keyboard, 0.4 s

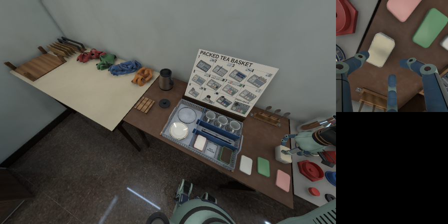R 628 602 152, -1 100 0, -90 -1 43, 56, tips 0 -58 148, 21 13 147, -21 12 146. Base. Head 28 58. Camera 698, 0 85 53, 100 0 0

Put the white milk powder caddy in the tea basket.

> d4 f8
